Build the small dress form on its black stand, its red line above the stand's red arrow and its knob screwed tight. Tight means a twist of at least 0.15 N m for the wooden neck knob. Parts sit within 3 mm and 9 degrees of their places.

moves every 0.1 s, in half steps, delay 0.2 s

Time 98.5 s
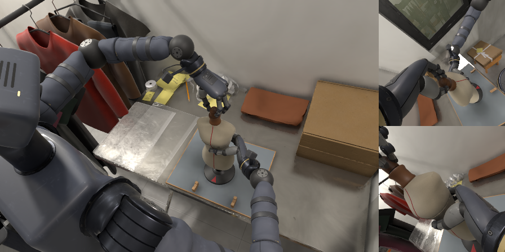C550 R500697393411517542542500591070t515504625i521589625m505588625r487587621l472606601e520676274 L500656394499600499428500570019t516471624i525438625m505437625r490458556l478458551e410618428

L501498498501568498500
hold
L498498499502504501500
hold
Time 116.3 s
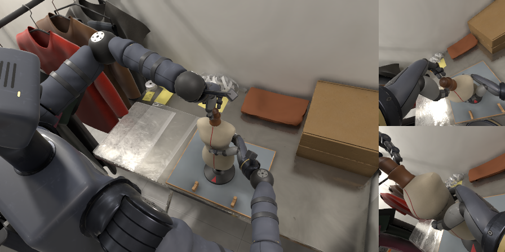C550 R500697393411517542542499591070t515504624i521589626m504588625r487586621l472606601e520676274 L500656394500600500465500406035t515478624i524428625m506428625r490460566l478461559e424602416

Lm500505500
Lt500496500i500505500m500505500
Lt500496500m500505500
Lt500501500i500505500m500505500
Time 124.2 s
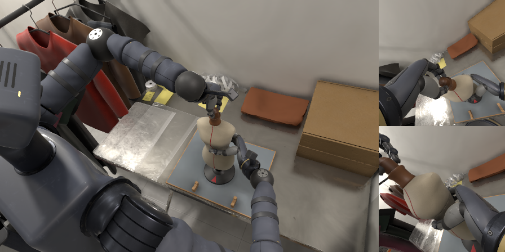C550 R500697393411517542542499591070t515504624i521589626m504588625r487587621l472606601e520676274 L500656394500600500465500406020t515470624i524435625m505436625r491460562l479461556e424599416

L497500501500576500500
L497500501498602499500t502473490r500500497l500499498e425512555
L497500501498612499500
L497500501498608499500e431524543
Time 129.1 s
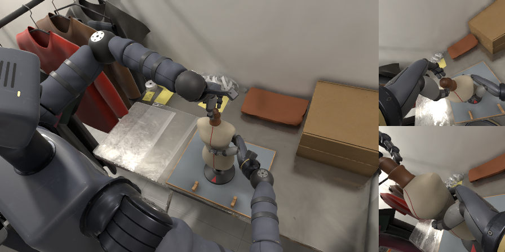C550 R500697393411517542542499591070t515504624i521589626m504588625r487587621l472606601e520676274 L500656394500600500465500406035t515479625i524429625m506428625r490460566l478461559e424602416

hold
hold
L498502499
hold
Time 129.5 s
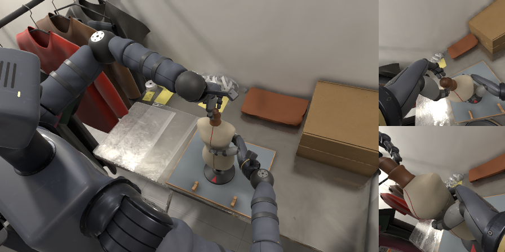C550 R500697393411517542542499591070t515504624i521589626m504588625r487587621l472606601e520676274 L500656394500600500465500406035t515479625i524429625m506428625r490460566l478461559e424602416

hold
L500500500
hold
Lt500494500i500504500m500505500
hold
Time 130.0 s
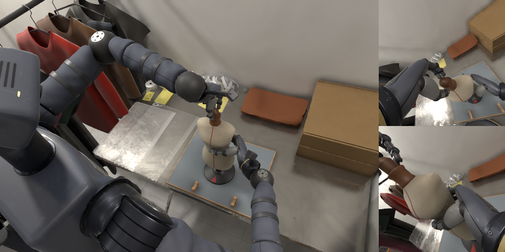C550 R500697393411517542542499591070t515504624i521589626m504588625r487587621l472606601e520676274 L500656394500600500465500406035t515479625i524429625m506428625r490460566l478461559e424602416

Li500505500m500505500
Lt500495500i500505500m500506500
Lt499500500m500505500
Li501500500m500506500
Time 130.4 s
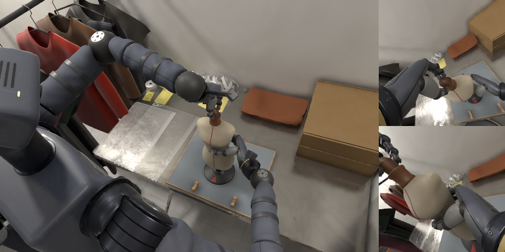C550 R500697393411517542542499591070t515504624i521589626m504588625r487587621l472606601e520676274 L500656394500600500465500406025t515473625i524434625m506434626r490460566l478461559e424602416

Lt500492498i500503499m500503498
Lt502480495i499508498m500507497r500500497l501500498
Lt502477493i498509497m500508496
Lt502481495m500508497l501499497
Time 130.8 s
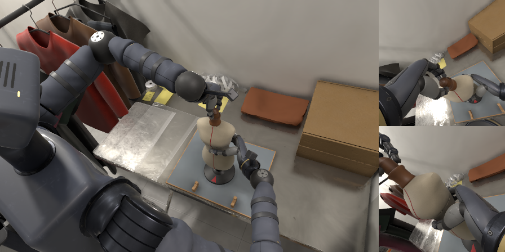C550 R500697393411517542542499591070t515504624i521589626m504588625r487587621l472606601e520676274 L500656394500600500465500406021t515472624i524435625m506437625r490459566l478461559e424602416

L500498500500502500500t502481494i498510497m499509496r500500497
L498498499500510500500l500500498
L498500499500528500500r500500497l500500498
L500500500500564500500r500500497l500500498e452500537
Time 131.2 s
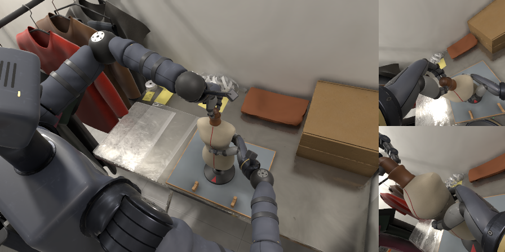C550 R500697393411517542542499591070t515504624i521589626m504588625r487587621l472606601e520676274 L500656394500600500462500407020t515471624i523435625m506437625r490459562l479460556e424602417

L499500502498596499500
L497500501498612499500t502479493i499511497m500509496r500499497l500499498e419518555
L496500501501612498500t502476491i499512496m500511495l500499498
L498500499501602498500t502473490i498514496m500512495l500499498e443518532
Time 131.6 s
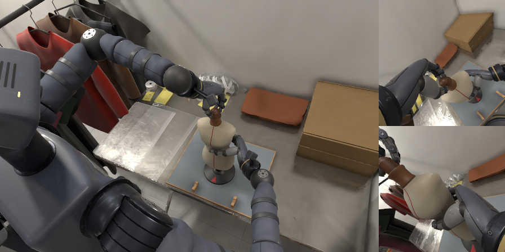C550 R500697393411517542542499591070t515504624i521589626m504588625r487587621l472606601e520676274 L500656394499600500416499446020t516471624i523435625m506437625r491459559l479460553e412604426

L501500498498592499500r499499498l500499498
L503498499498588499500
L500498500500588500500r499499499
L499500502500588500500e509536499
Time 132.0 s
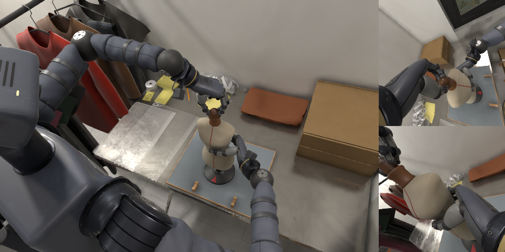C550 R500697393411517542542499591070t514504624i521589626m504588625r487587621l472606601e520676274 L500656394499600500401500513019t516470624i523435625m506437625r490458556l478458551e403609431

L500500500500590500500
L501498498500590500500e547532480
L501498498500596500500
L500500500501606498500t501477492i499513496m500511496r500499500
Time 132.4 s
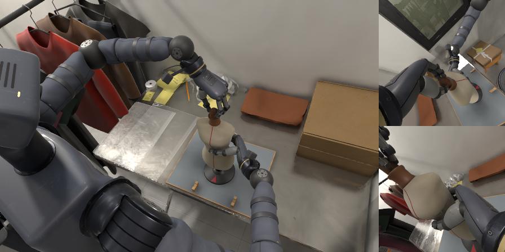C550 R500697393411517542542499591070t514504624i521589626m504588625r487587621l472606601e520676273 L500656394499600500428500570019t516470624i523435625m506437625r490458556l478458551e408617429

L499498497501588498500t500482494i499510497m500508497
L499498497500546500500t501479493i499512497m500510496
Lt501476491i498513496m499511495
Lt501481494i498510497m499509496
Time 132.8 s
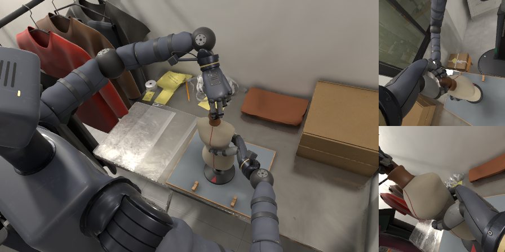C550 R500697393411517542542499591070t514504624i521589626m504588625r487587621l472606601e520676274 L500656394500600499478501598019t515471624i524435625m506437625r490457556l478458551e421620421

hold
Lm500508496
hold
hold
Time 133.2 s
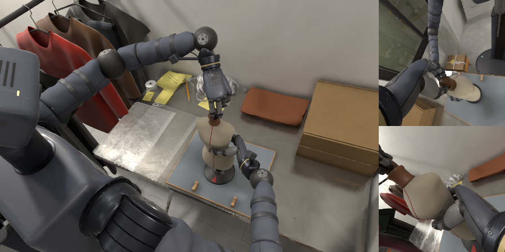C550 R500697393411517542542499591070t514504624i521589626m504588625r487587621l472606601e520676274 L500656394500600499479501598019t514471624i523435625m506437625r490457556l478458551e421620421

hold
hold
L501496498500496500500t501490498i500505499m500504499
L501496498500492500500t500499500i500500501m500500501e489490507
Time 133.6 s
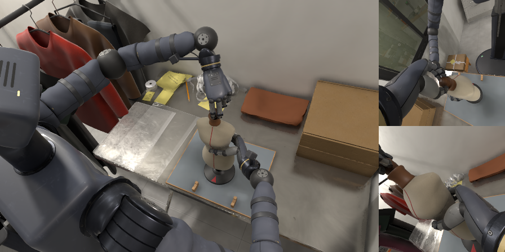C550 R500697393411517542542499591070t514504624i521589626m504588625r487587621l472606601e520676274 L500656394500600500478500598020t515471624i523435625m506437625r490457556l478458551e421620421

L499496497500484500500t500501500i500498500m500498500
Rt503520500m501494500r499497499 L498496499500470500500t500502500i499497500m500497500
L498498499502438501500t501503499i500496499m500497499
L499500502503408499500t501505499i500494499m500494499r500501502l500501501
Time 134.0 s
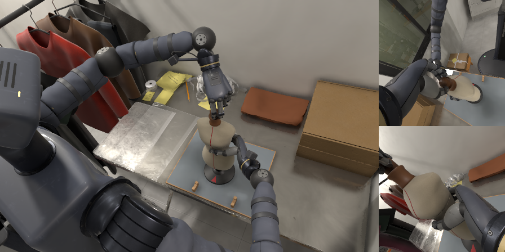C550 R500697393411517542542499591070t515504624i521589625m504588625r487586621l472606601e520676274 L500656394499600499466500594025t514474625i524433626m506434626r490457556l478458551e418619423

L498498499501402498500t501505500i500496500r500500504l501503503e427460537
L499498497499408497500t500503500m500496500r500501503l500501504e446440522
L499500497498412499500r500502506l500501503
L501500498498416499500r500502505l500501506
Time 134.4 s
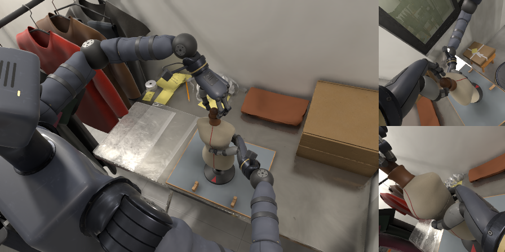C550 R500697393411517542542499591070t515504624i521589625m505588626r486586621l472606601e520676274 L500656394500600500411500546035t515478624i523428626m506429625r490458560l478460554e405611430

L501500498498418499500
Rr501496500 L501500498500414500500r500500502e516484490
L498500499500406500500r500500502e533516488
L500498500500400500500
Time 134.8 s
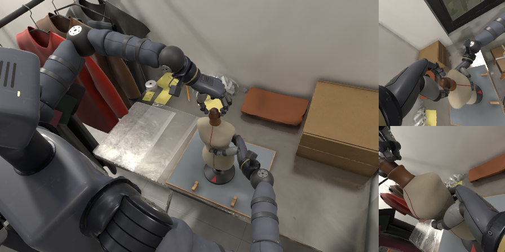C550 R500697393411517542542499591070t515504624i521589625m505588626r487586621l472606601e520676274 L500656394500600500400500494035t515478624i523428626m506428625r490460564l478461559e404602429

L502498501500394500500
L503498499500390500500
L501500498500388500500e584476437
L501500498501412503500l501500500
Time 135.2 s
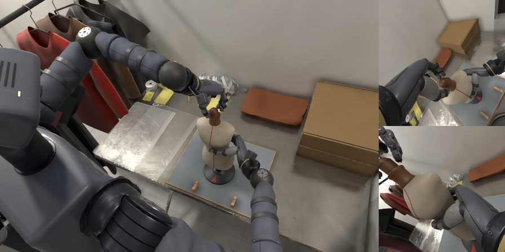C550 R500697393411517542542499591070t515504624i521589625m505588626r487586621l472606601e520676274 L500656394501600499439500421035t515478624i523428626m506428625r490460566l478461559e416602423

L498498499501456503500
hold
L496500501500498500500
L498500499
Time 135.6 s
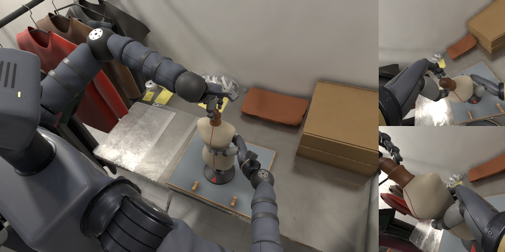C550 R500697393411517542542499591070t515504625i521589625m505588626r487586621l472606601e520676274 L500656394500600500465500406035t515478624i523428626m506428625r490460566l479461559e424599416

hold
hold
hold
hold
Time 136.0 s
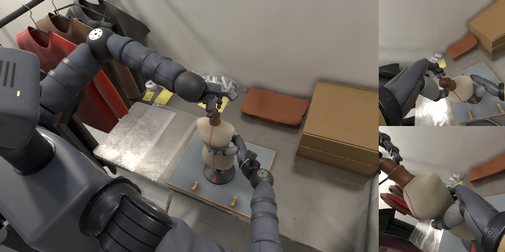C550 R500697393411517542542499591070t515504625i521589625m505588626r487586621l472606601e520676274 L500656394501600500465500406035t515478624i523428626m506428625r490460566l479461559e424599416

L497502501
hold
L498500499
Rt501520499m500494499
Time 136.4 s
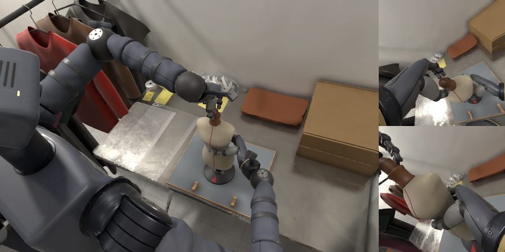C550 R500697393411517542542499591070t515504625i521589626m505588626r487586621l472606601e520676274 L500656394500600500465500406035t515478624i523428626m506428625r490460566l479461559e424599416

hold
Lt500496500i500505500m500504500
Li500506500m500505500
Lt500496500i500506500
Lt500496500i500506500m500505500
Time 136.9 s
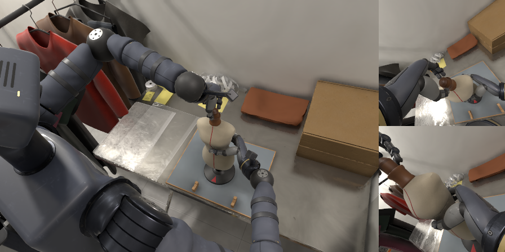C550 R500697393411517542542499591070t515504624i521589625m505588625r487586621l472606601e520676274 L500656394500600500465500406029t515476624i523432626m506431625r490460566l479461559e424599416

Li500506500m500505500
Lt500501500i500501499m500505500
Lt500496499i500504499m500502499
Lt501484496i499508497m500505497r500500498l500499498
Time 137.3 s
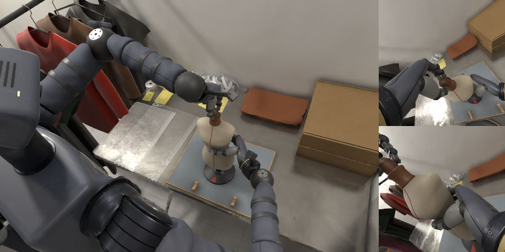C550 R500697393411517542542499591070t515504624i521589626m505588625r487586621l472606601e520676274 L500656394500600500465500406024t515474624i524436626m506435626r490460566l479461559e424599416

Lt503474492i498513496m500510495r500500497l500500497
Lt503472490i498514495m500512495l501500497
Lt503473490i498515495m499513495r500500497l501499497
L500500500500508500500r500500497l501499498
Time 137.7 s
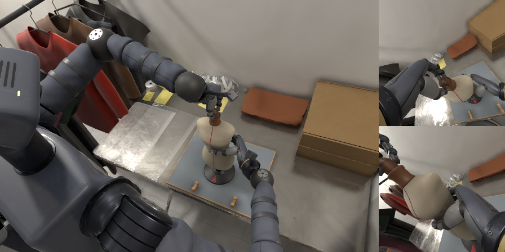C550 R500697393411517542542499591070t515504624i521589625m505588625r487586621l472606601e520676274 L500656394500600500465500406020t515472624i524437625m506436625r490460563l479461557e424599416

L500500500500522500500i497515495l500500498
L498500499500558500500r500500497l500500498e458494531
L497500501500592500500
L497500501500610500500r500499497l500499498
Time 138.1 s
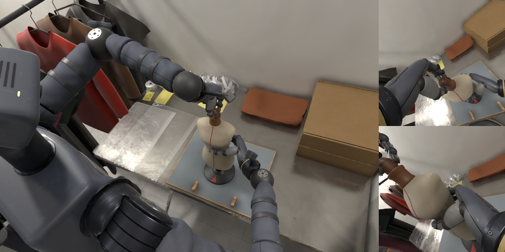C550 R500697393411517542542499591069t515504624i521589625m505588625r487586621l472606601e520676274 L500656393500600500447500415020t515471624i524437625m505437625r490460560l479460554e420599419

L497500501500612500500e424530551
L497500501498604499500e438520536
L500500500498594499500r500499498l500499499
L503500499499588497500
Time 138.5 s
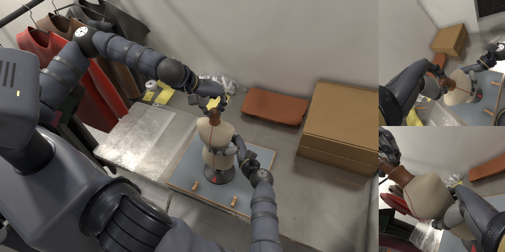C550 R500697393411517542542500591070t515504624i521589625m505588625r487586621l472606601e520676274 L499656394499600500403499477020t515471624i524437625m505437625r490459558l479459552e406603429

L502500501499586497500
L500500500500584500500t502474491r499498499l500499499
L500500500500588500500e528562492
L500500500500596500500
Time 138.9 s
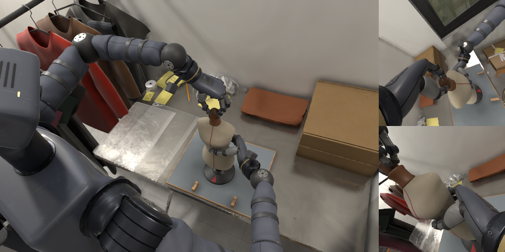C550 R500697393411517542542499591069t515504624i521589625m505588625r487586621l472606601e520676274 L500656394499600500408500539020t515471624i524437625m505437625r490458556l478458551e404612431

L500500500500602500500
L501500498501608498500
L501500498501592498500
L501500498500550500500
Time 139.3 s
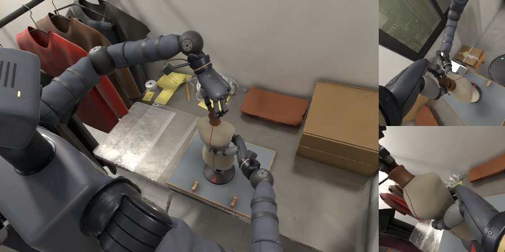C550 R500697393411517542542500591069t515504624i521589625m505588625r487586621l472606601e520676274 L500656394500600500457500590020t515472624i524437625m505437625r490457556l478458551e416621425

hold
hold
hold
Lt501473490
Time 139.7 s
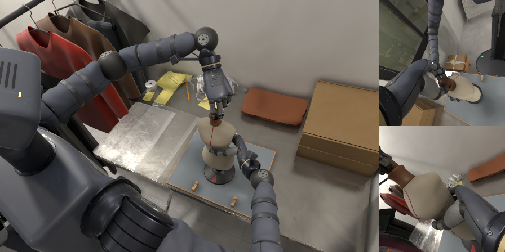C550 R500697393411517542542499591070t515504624i521589625m505588625r487586621l472606601e520676274 L500656394499600500478500598020t515472624i524437625m505437625r490457556l478458551e421621421

Lt501480493i498511496m500509496
L501498498500498500500t500493498i499504499m500503499
L498498499500494500500t501501500i500499500m500499500
L497498501501484498500t501502500i500498500m500498500
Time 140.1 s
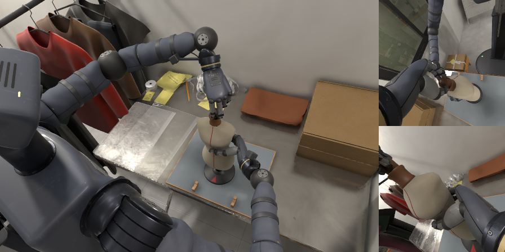C550 R500697393411517542542499591069t515504624i521589625m505588625r487586621l472606601e520676274 L500656393499600500478500597020t515472624i524437625m505436625r490457556l478458551e421621421

L497498501501468498500t501503500i500497500m500497500e472494522
L497498501500436500500t500504500i500496500m500496500
L498498499500408500500t500505500i500493500m501494500r500502504l500502503
L498500499500402500500t500503500l501503505
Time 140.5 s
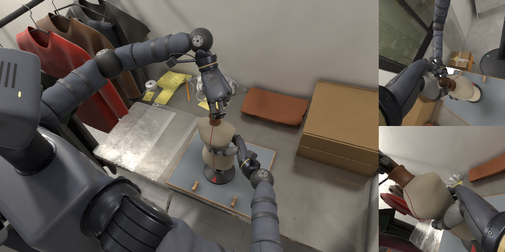C550 R500697393411517542542499591069t515504624i521589625m505588625r487586621l472606601e520676274 L500656394499600500453499588027t515476624i524434626m505433625r490457556l478458551e415621425

L498500499498406499500r500502507l500501503e448462525
L501498498499408497500i500499500r500500504l501501505
L501498498500412500500r500500502
L499500497500414500500r500500502l501501504e499466497
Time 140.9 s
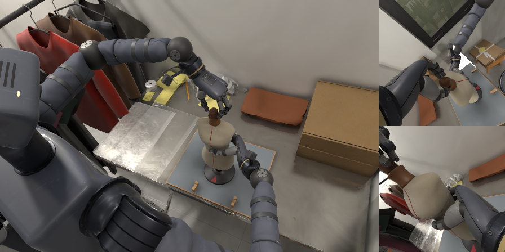C550 R500697393411517542542500591069t515504624i521589625m505588625r487586621l472606601e520676274 L500656394500600500405500530035t515479624i524428625m506428625r490459562l478460556e403613431

L501500498500410500500r500500502
L501500498498406499500
L500498500500400500500r500500502
L502498501500392500500e567466457
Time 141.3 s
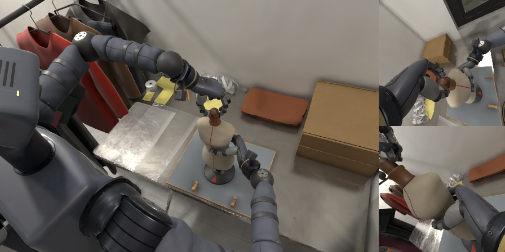C550 R500697393411517542542500591069t515504624i521589625m505588625r487586621l472606601e520676274 L499656394500600499406500465036t515479624i524428625m506428625r490459564l479461559e406606429

L503500499500388500500
L503500499502390501500r500501501
L500500500502422501500
L498498499502464501500
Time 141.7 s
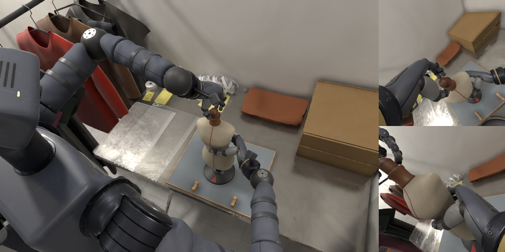C550 R500697393411517542542499591070t515504624i521589625m505588625r487586621l472606601e520676274 L500656394501600500451500413036t515479624i524428625m506428625r490459566l479461559e421602419

hold
hold
hold
hold
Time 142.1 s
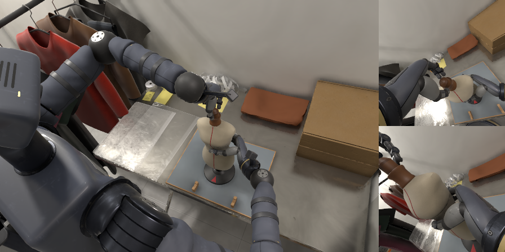C550 R500697393411517542542499591070t515504624i521589625m505588625r487586621l472606601e520676274 L500656394501600501465501406036t515479624i524428625m506428625r490460566l479461559e424602416

hold
hold
Lt500498501i500504500m500503500
Lt500496501i500505500m500505500
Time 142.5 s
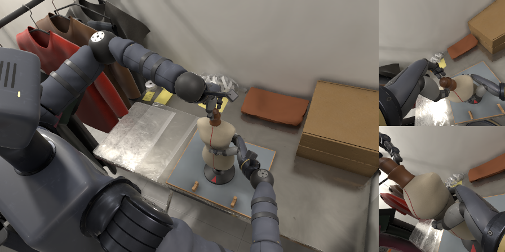C550 R500697393411517542542499591069t515504624i521589625m505588625r487586621l472606601e520676274 L500656394500600501465501406036t515479624i524428625m506428625r490460566l479461559e424602416

Lt500496500i500505500
Lt500494500i500506500m500505500
Lt500494500i500505500m500505500
Li500506500m500505500
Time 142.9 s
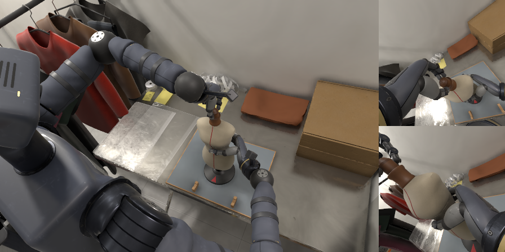C550 R500697393411517542542499591070t515504624i521589625m505588625r487586621l472606601e520676274 L500656394500600501465501406026t515475624i524434626m506433625r490460566l479461559e424602416

Lt500498499i500502499m500501499
Lt501489497i499506498m500504498r500500499
Lt502478493i498510497m500509496r500500497l500500498
Lt503470489i497515495m500513494l501500497
Lt502472489r500500497
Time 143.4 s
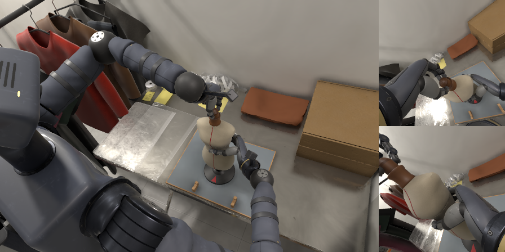C550 R500697393411517542542499591069t515504624i521589625m505588625r487586621l472606601e520676274 L500656394500600500465501406021t516472624i524436626m506436625r490460564l478461558e424602416

L498500499500506500500t502472490i498515495m499514495r500500497l501499497
L498500499498518499500r500500497
L500500500497554501500r500500497l500500498e461494529
L499502502499590502500r500499497l500500498
